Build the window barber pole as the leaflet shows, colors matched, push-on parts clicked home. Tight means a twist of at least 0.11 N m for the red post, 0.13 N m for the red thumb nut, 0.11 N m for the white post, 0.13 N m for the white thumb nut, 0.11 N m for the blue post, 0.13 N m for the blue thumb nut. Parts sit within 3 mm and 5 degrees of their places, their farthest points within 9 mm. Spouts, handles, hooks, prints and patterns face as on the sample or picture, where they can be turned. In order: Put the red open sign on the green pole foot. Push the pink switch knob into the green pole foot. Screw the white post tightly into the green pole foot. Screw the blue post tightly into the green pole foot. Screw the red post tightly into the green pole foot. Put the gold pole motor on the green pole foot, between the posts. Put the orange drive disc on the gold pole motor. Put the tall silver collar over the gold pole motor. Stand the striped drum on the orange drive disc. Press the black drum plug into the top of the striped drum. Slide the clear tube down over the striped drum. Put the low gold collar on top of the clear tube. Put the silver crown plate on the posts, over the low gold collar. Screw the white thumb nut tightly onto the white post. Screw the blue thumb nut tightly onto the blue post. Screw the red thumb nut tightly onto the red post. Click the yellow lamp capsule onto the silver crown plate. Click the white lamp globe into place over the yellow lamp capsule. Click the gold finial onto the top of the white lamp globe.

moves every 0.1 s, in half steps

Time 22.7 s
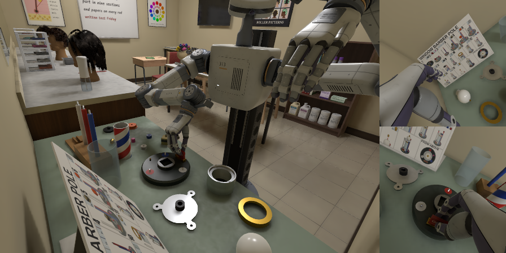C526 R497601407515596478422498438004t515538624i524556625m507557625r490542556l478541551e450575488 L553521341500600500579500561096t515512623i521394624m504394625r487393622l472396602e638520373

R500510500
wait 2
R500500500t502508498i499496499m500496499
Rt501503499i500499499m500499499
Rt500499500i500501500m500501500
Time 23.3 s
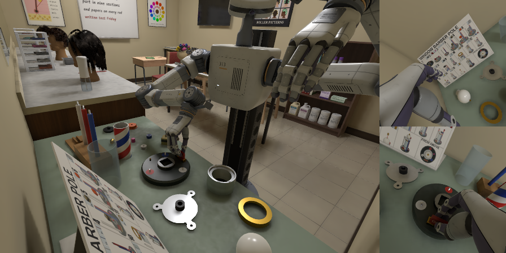C526 R497603407515596478422498437005t515537625i524557625m506557625r490543556l478541551e450576489 L553521341500600500579500561096t515512623i521394624m504394625r487393622l472396602e638520373

R500498500t500497500i500503500m500503500
R500484500t500495500i500505500m500505500
R500468500t500492500i500507500m500507500r500499502l500500503
R500462500t500494500i500505500m500505500r500498506l500499503
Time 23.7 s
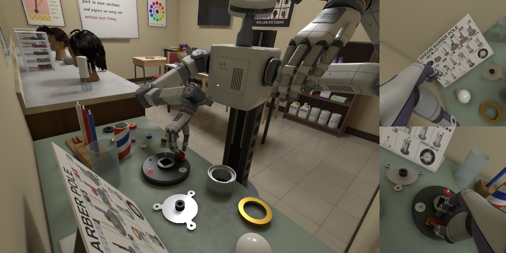C526 R497599407515596478422498438017t515531625i524563625m506563625r490542557l478541552e449575488 L553521341500600500579500561096t515512623i521394624m504394625r487393622l472396602e638520373

R500466500t500497500r500498506l501498506e494480488
R500480498r500500502l501499504
R500492500r500500502l500500503
Rr500500502l500500502
R500500500
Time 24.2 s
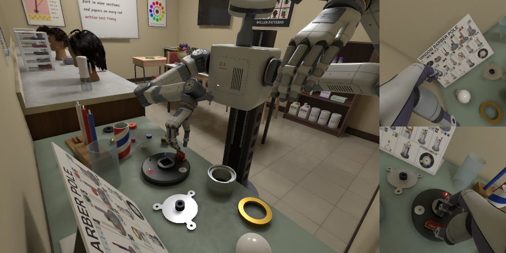C526 R497595407515596478422498438020t515529625i524564625m506565625r490541563l478540558e449572486 L553521341500600500579500561096t515512623i521394624m504394625r487393622l472396602e638520373

Rr500500502
Rt500499500i500502501m500499499
Rt499490502i498512503m499492494
Rt499476502i497527502m499481477r500500501l500500501
Rt500465499i494534498m500481461
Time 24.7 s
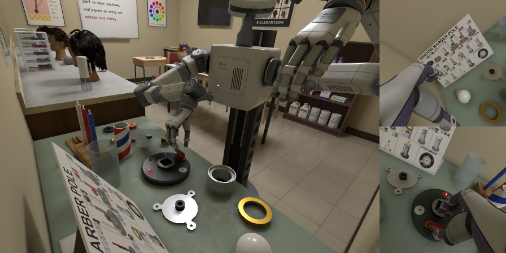C526 R497595407515596478422498438032t514519627i523578628m505554617r490541565l478540559e449572486 L553521341500600500579500561096t515512623i521394624m504394625r487393622l472396602e638520373

Rt501469497i495528496m501489459r500500501
Ri494515496m501497476l501499501
Rm500499491
Rt500497499m500500496
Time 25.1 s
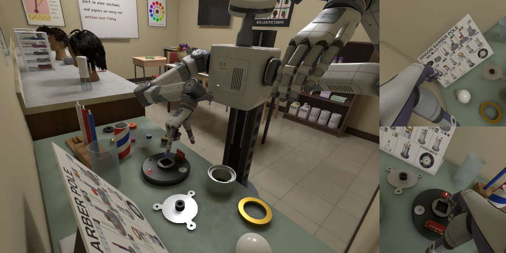C526 R497595407515596478422498438070t515489623i516605624m506543577r490540566l479539560e449572486 L553521341500600500579500561096t515512623i521394624m504394625r487393622l472396602e638520373

Rm500501497
R496500508500498500500t500514501i500484501
R485500526502494502500t500516501i500483501
R473500549504488504500t500514501i500486501
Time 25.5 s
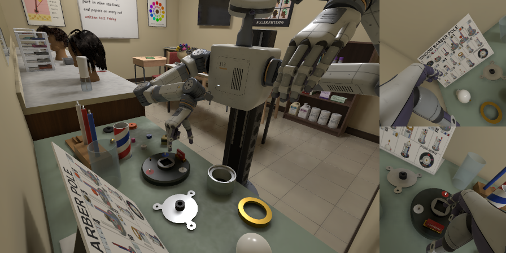C526 R496595409515597479423498436053t515499625i515591625m506544574r490540566l479539560e448572489 L553521341500600500579500561096t515512623i521394624m504394625r487393622l472396602e638520373

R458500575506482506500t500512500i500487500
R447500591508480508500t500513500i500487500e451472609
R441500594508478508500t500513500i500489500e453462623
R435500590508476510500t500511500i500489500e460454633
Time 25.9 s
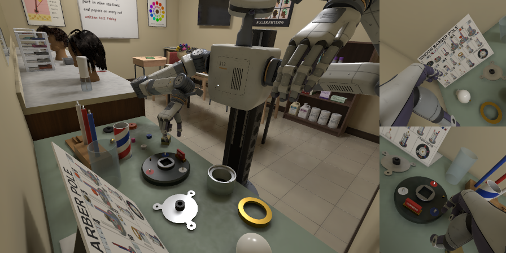C526 R487595423512598484431497428033t515512625i515578625m506544574r490540566l479539560e439567509 L553521341500600500579500561096t515512623i521394624m504394625r487393622l472396602e638520373

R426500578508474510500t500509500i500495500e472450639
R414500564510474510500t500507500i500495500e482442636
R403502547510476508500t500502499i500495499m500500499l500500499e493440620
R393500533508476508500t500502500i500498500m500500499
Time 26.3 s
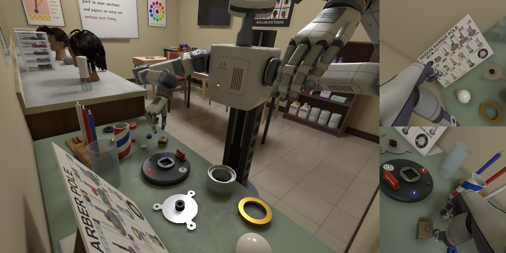C526 R469595440507599493447497415018t515523624i515570625m506544574r490540566l479539560e435556536 L553520341500600500579500561096t515512623i521394624m504394625r487393622l472396602e638520373

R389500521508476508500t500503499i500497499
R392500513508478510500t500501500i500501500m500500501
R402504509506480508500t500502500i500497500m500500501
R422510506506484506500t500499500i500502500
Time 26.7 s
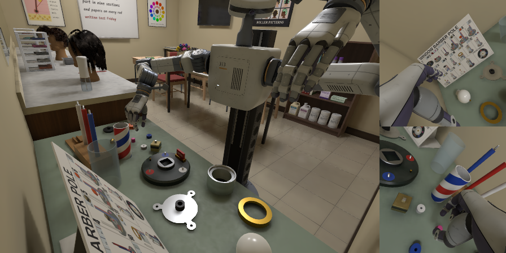C526 R447596443502600499461499408016t515525624i516568625m506543574r490540566l479539559e436548548 L553521341500600500579500561096t515512623i521394624m504394625r487393622l472396602e638520373

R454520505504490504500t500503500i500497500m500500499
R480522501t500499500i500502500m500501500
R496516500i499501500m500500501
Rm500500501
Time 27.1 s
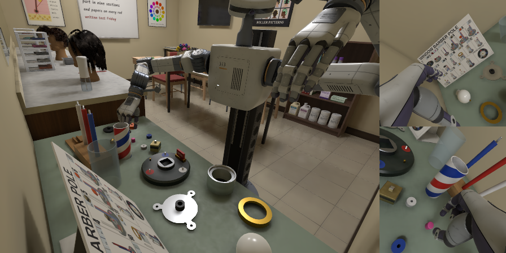C526 R441599444500600500465500406016t515525624i516569625m506544574r490540566l479539559e436548549 L553521341500600500579500561096t515512623i521394624m504394625r487393622l472396602e638520373

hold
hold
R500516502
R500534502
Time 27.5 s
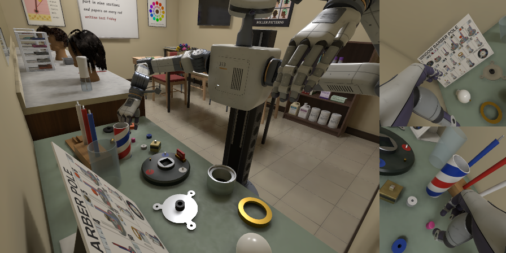C526 R441601444500600500465500406017t515524624i515569625m506544575r490540566l479539559e436549549 L553521341500600500579500561096t515512623i521394624m504394625r487393622l472396602e638520373

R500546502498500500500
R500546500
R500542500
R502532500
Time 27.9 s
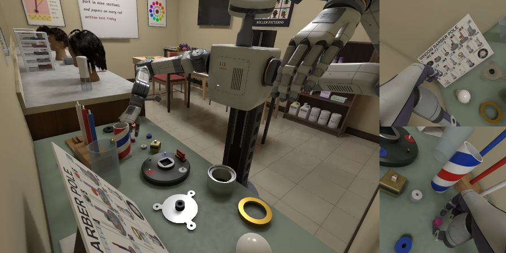C526 R441610444500600499465499406017t515524624i515569625m506544575r490540566l479539559e437552549 L553521341500600500579500561096t515512623i521394624m504394625r487393622l472396602e638520373

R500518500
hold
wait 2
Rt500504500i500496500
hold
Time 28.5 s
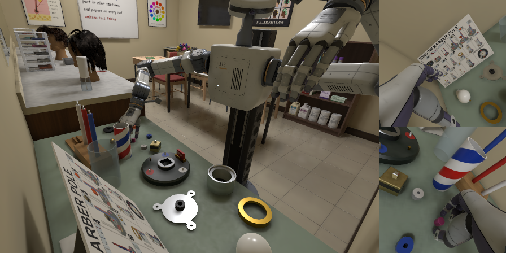C526 R441612444500600499465499406015t515526624i515568625m506543575r490540566l479539559e437553549 L553521341500600500579500561096t515512623i521394624m504394625r487393622l472396602e638520373

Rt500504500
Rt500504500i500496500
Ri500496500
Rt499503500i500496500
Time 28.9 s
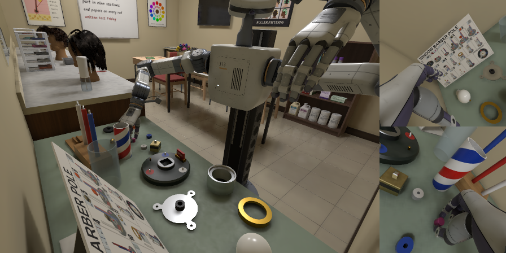C526 R441612444500600499465499406008t515530624i515563625m506543575r490540566l479539559e437553549 L553521341500600500579500561096t515512623i521394624m504394625r487393622l472396602e638520373

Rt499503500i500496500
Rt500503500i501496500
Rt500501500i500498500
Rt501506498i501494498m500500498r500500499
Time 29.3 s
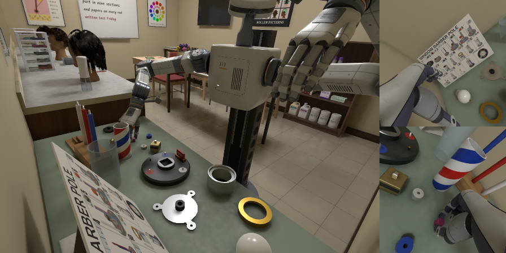C526 R441612444500600499465499406006t515531624i515561626m506543575r490540566l479539559e437553549 L553521341500600500579500561096t515512623i521394624m504394625r487393622l472396602e638520373

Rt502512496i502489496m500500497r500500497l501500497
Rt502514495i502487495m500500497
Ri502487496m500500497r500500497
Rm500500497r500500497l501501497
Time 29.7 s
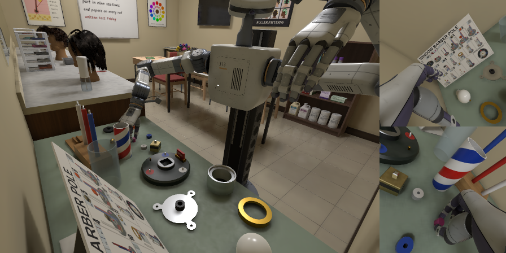C526 R441612444500600499465499406004t515533624i516560625m506544571r490540562l479539556e437553549 L553521341500600500579500561096t515512623i521394624m504394625r487393622l472396602e638520373

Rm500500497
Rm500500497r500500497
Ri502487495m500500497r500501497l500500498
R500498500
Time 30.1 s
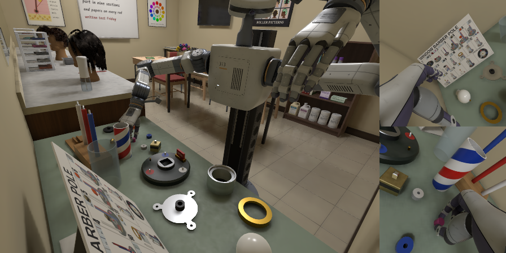C526 R441612444500600499465499406004t515533623i516560625m506544568r490540559l479540554e437553549 L553521341500600500579500561096t515512623i521394624m504394625r487393622l472396602e638520373

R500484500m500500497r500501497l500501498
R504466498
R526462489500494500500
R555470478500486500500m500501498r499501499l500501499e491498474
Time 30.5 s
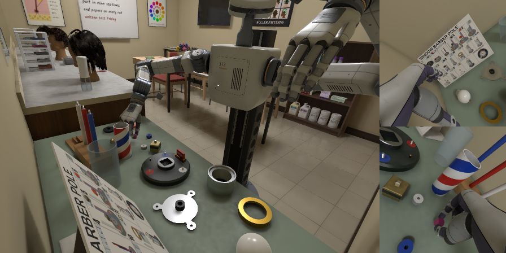C526 R444606443500600499468499405004t515533623i516560625m507544565r490541557l479541552e437551549 L553521341500600500579500561096t515512623i521394624m504394625r487393622l472396602e638520373

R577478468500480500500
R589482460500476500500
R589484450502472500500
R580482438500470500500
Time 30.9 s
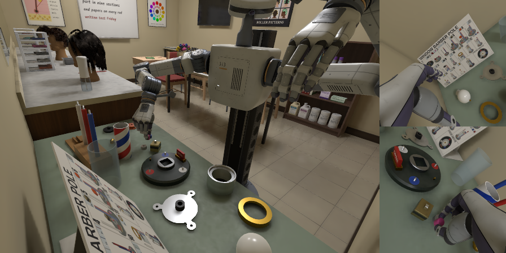C526 R462602434500600500485500401005t515533623i516560625m507545563r490542556l478541551e435554538 L553521341500600500579500561096t515512623i521394624m504394625r487393622l472396602e637520373

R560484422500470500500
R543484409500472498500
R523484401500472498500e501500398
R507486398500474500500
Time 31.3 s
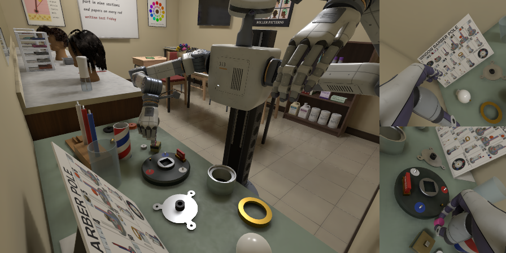C526 R469599416500600500505500400005t515533623i516560625m507545563r490542556l478541551e434557518 L553521341500600500579500561096t515512623i521394624m504394625r487393622l472396602e637520373

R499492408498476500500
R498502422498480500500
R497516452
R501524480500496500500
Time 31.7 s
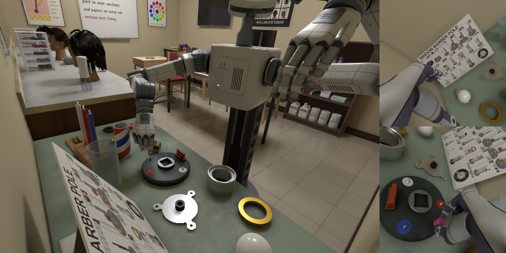C526 R469600402500600500516500401005t515533623i516560625m507545563r490542556l478541551e436557504 L553521341500600500579500561096t515512623i521394624m504394625r487393622l472396602e638520373

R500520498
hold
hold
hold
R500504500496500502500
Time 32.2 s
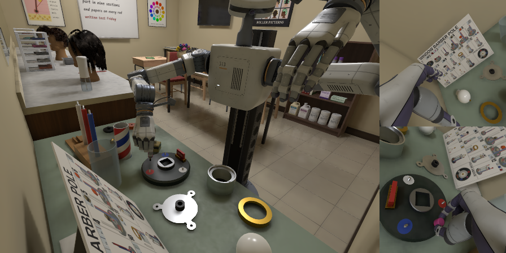C526 R469602402501600500516500401005t515533623i516560625m507545563r490542556l478541551e437558503 L553521341500600500579500561096t515512623i521394624m504394625r487393622l472396602e638520373

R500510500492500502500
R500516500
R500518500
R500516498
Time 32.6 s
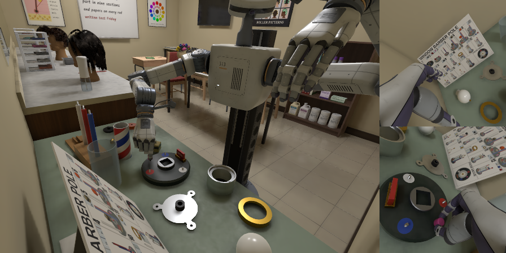C526 R469605402500600496516497401005t515533623i516560625m507545563r490542556l478541551e437560505 L553521341500600500579500561096t515512623i521394624m504394625r487393622l472396602e638520373

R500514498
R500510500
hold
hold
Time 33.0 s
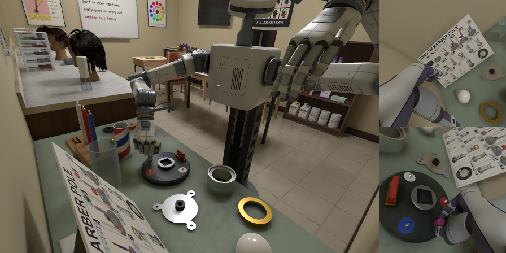C526 R469606402500600496516496401005t515532623i516560625m507545563r490542556l478541551e437561505 L553520341500600500579500561096t515512623i521394624m504394625r487393622l472396602e638520373

hold
R500502500t501507498i501494498
R500500500t500501500i500500501
Rt500498500i500502500
R500498500t500496500i500504500
R500486498502500500500t500494500i499507499m500500502r500499502l500499501
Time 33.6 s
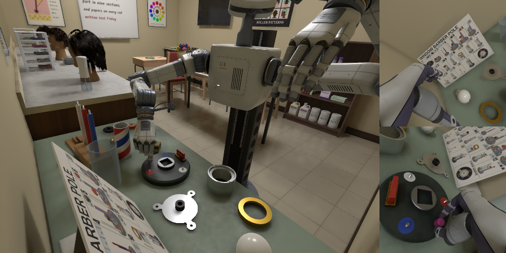C526 R469606402500600496516497401008t515530624i516562625m507545563r490542556l478541551e437561505 L553521341500600500579500561096t515512623i521394624m504394625r487393622l472396602e638520373

R500472498504500500500t500493500i499507500m500501504r501497503l501497503
R500464496506500500500t500496500m500500505r500499506l500498505
R502470498t500499501m500497506r500500504
R500482498m500497505r500499503l500500502
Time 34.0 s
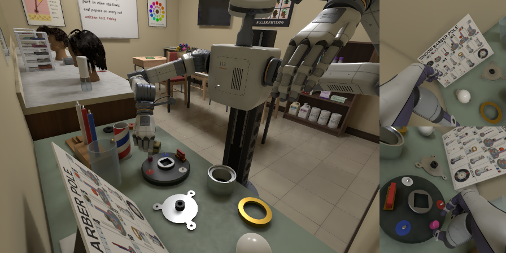C526 R469600401500600499516499401017t515524624i515569625m507544569r490540561l478539555e437558503 L553521341500600500579500561096t515512623i521394624m504394625r487393622l472396602e638520373

Rm500499505r500500502l500501503
Rr500500502
Rr500500502l501500502
Rm499501501r500500502l501500501
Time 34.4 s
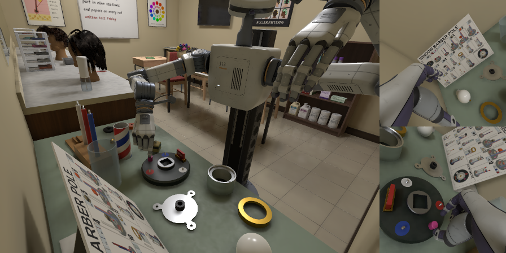C526 R469599401500600500516500401016t515525625i515569625m507543573r490540564l478540558e436558503 L553521341500600500579500561096t515512623i521394624m504394625r487393622l472396602e638520373

Rt500506500i500496500r500500502l501499501
hold
Rt500506500i500496500m500500501
Rt500505500i500495500
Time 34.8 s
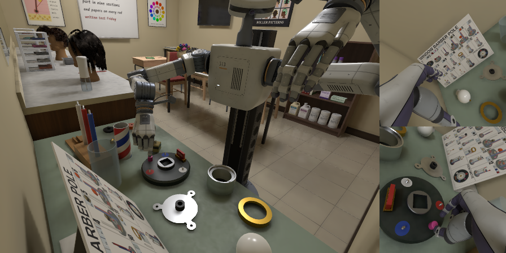C526 R469599401500600500516500401009t515531625i515566625m506543574r490540566l479539559e436558503 L553521341500600500579500561096t515512623i521394624m504394625r487393622l472396602e638520373

Rt500505500
Rt500505500i500495500
Rt500505500i500495500
Rt500505500i500495500
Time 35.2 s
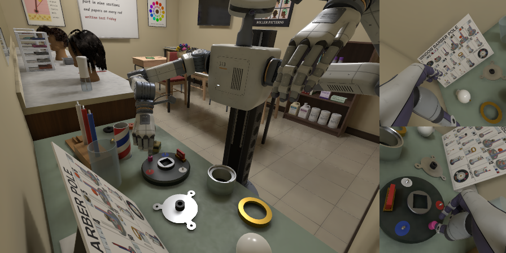C526 R469599401500600500516500401000t515537625i516560626m506543574r490540566l479539559e436558503 L553521341500600500579500561096t515512623i521394624m504394625r487393622l472396602e638520373

Rt500505500i501495500
Rt500506500i501495500
Ri501495500
Ri500495500
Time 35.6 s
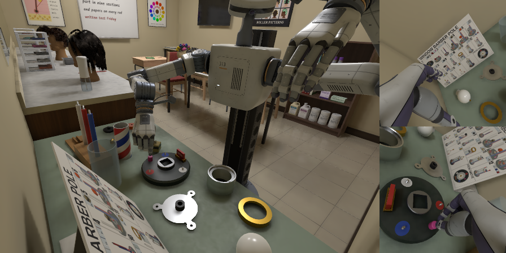C526 R469599401500600500516500401000t515542625i516555626m506543574r490540566l479539559e436558503 L553521341500600500579500561096t515512623i521394624m504394625r487393622l472396602e638520373

Rt500504498i500496498
Rt501510496i502490496m500500498r500501498l500501498
Rt501506498i501495498m500500497r500500497l500500497
Rm500500497r500500497
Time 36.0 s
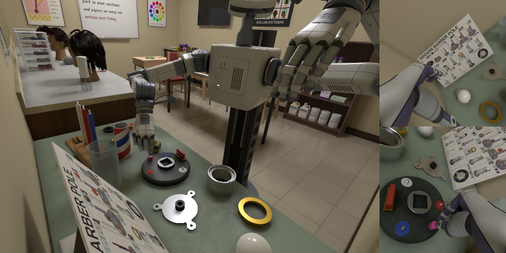C526 R469599401500600500516500401000t515543625i517554626m506543572r490540564l479539557e436558503 L553521341500600500579500561096t515512623i521394624m504394625r487393622l472396602e638520373

Rm500500497r500500497l500500498
R500502502m500500497r500501498l500501498
R500510502502500498500
R498522502r500501499
R496528502t501504498m500500499
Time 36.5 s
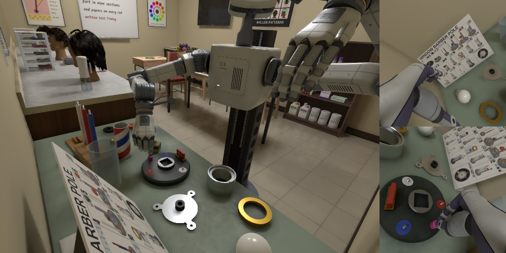C526 R469601401501600500516500401000t515543625i516554626m506543569r490541561l478540555e437558503 L553521341500600500579500561096t515512623i521394624m504394625r487393622l472396602e638520373

R496526504i501496499
R498528504t500507497i501494498e500504506
R498532504t501512496i502489496m500500499r500500499
R496534502t501515494i502486494m500500497r500501498l500501498
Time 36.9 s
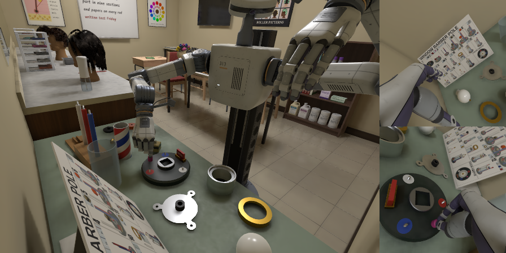C526 R468603402500600499516499401000t515542624i517553625m506544568r490541561l478540555e437559504 L553520342500600500579500561096t515512623i521394624m504394625r487393622l472396602e638519373

Rt501516494r500501497
Rt501517495i502485494m500500497l501501498
Rm500501498r499501498l500501498
Rm500501498r499501498
